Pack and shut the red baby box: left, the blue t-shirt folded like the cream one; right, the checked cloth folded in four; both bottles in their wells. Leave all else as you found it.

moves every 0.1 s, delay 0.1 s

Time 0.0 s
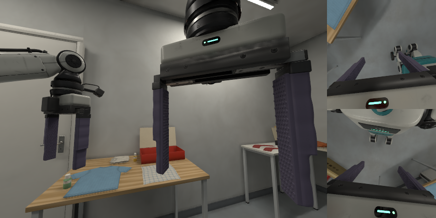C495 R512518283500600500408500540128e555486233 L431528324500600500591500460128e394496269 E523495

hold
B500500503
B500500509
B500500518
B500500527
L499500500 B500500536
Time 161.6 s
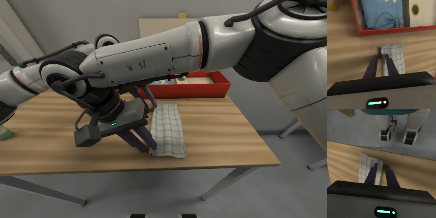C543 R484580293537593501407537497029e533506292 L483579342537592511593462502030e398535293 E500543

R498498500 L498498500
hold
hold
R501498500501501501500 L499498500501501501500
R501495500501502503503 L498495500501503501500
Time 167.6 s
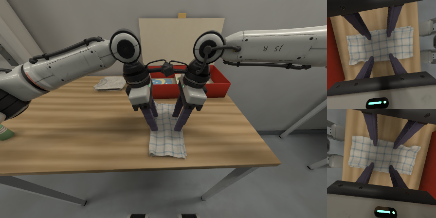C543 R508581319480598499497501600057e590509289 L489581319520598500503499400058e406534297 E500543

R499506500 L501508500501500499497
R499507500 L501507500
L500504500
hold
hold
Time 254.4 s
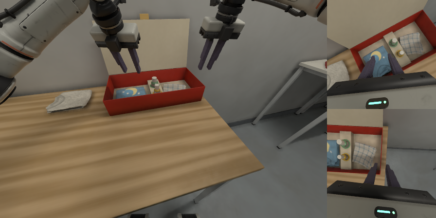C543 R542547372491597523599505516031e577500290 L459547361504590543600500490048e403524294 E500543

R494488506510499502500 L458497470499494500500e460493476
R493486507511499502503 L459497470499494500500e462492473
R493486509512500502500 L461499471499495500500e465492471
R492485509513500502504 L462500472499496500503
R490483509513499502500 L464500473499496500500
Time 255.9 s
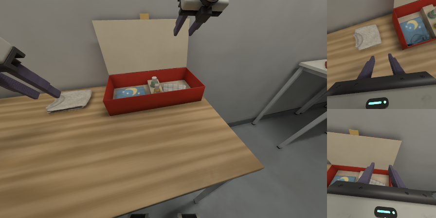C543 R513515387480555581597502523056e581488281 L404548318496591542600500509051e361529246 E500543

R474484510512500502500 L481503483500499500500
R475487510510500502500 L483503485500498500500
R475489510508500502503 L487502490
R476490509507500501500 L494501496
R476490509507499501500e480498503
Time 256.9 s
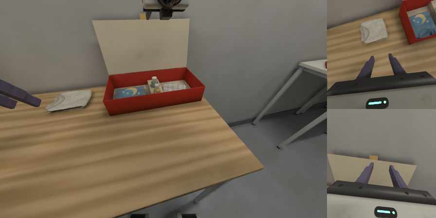C543 R487504397477527593597501524059e560489286 L396550312496591542599500511054e359531236 E500543

R483495507505500501504
R484497506504500501500
R486498505504500501500
R488497505504500501500
R491499504503500500500
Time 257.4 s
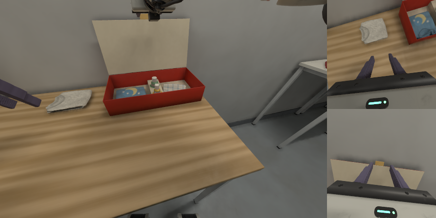C543 R479502401477519595597500524063e552492288 L396550312496591542599500511054e359531236 E500543

hold
R499499500
hold
hold
hold
R499501504
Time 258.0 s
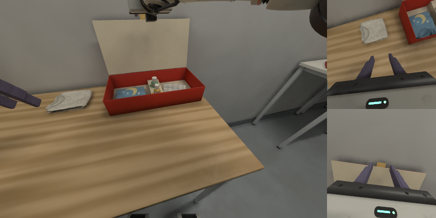C543 R477502401477518596597500524063e551492289 L396550312496591542599500511054e359531236 E500543

R498502509500500501497
R497504513
R497504515
R496504515501499500500
R496504515501499500497
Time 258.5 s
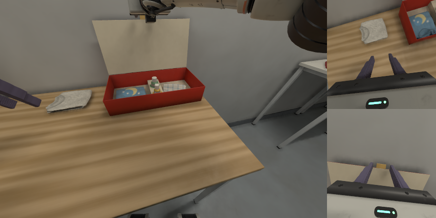C543 R476503407476518596597500524060e546497291 L396550312496591542599500511054e359531236 E500543

R497502513
R498502510500500500497
R499501505
hold
hold
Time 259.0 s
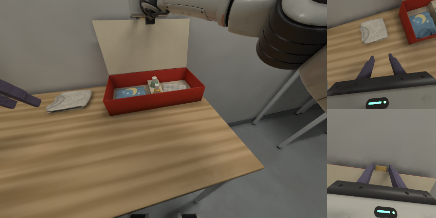C543 R475505412476518595597500525055e541502293 L396550312496591542599500511054e359531236 E500543

R501500501500500500497
R501500501
R500500500500500500497
hold
R500500500500500500497
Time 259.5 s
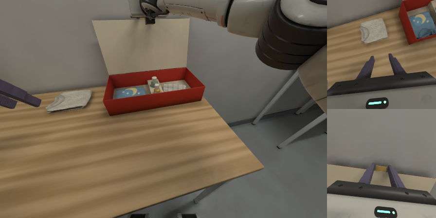C543 R475504413476517595597500525049e541502293 L396550312496591542599500511054e359531236 E500543

R500500500
R500500500500500500497
hold
R500500500500500500497
hold
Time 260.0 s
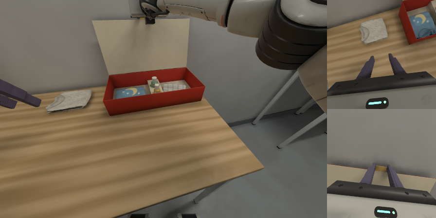C543 R475504413476517595597500525040e541502293 L396550312496591542599500511054e359531236 E500543

R500500500500500500497
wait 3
R501499496
R502498492
R503498489e510486495
R504498487
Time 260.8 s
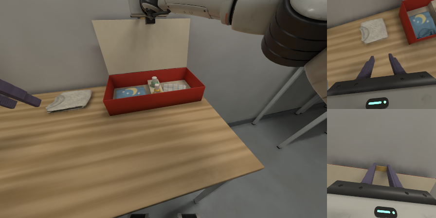C543 R475504410476517595597500525040e544498291 L396550312496591542599500511054e359531236 E500543

R504498485499500500500
R504499483
R505499482
R505500480499500500500
R506501479498500500500
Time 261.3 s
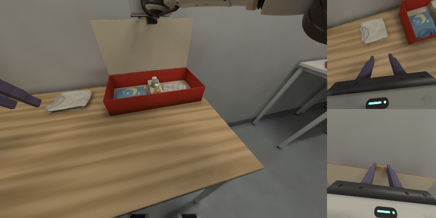C543 R478504401475518595597500525040e553491288 L396550312496591542599500511054e359531236 E500543

R506502478
R506503477
R507504475498501500500
R507505474e513488490
R507507474e513489490
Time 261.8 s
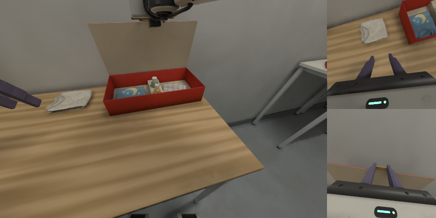C543 R481506388476520595597500525040e562485284 L396550312496591542599500511054e359531236 E500543

R507509474498500501500e514492491
R506511473e514494492
R506513473498500500500e513495493
R506515473e511496494
R506517474498500500500e511497495
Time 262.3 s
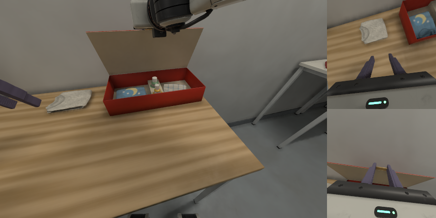C543 R485511373476521595597500524040e569482279 L396550312496591542599500511054e359531236 E500543

R506519475e510498496
R506520477497500500500e509500497
R505520479e507501499
R503513487e504500500
Re502500500
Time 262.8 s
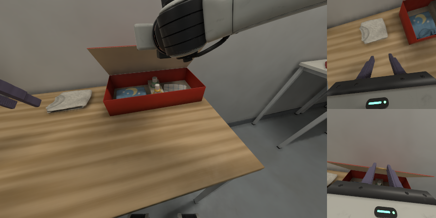C543 R488521361477523594597499524040e572482278 L396550312496591542599500511054e359531236 E500543

hold
hold
R502511492499499501500
R504521484498499501500
R505526482e501503502
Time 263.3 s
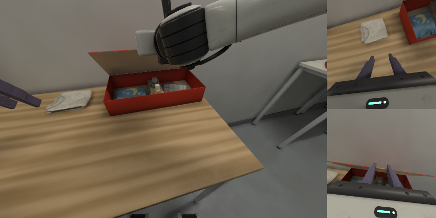C543 R489525358476524594597500525040e574483279 L396550312496591542599500511054e359531236 E500543

R504526484498500500500
R503527486
R503527487498500500500
R503527489
R502526491e494507508
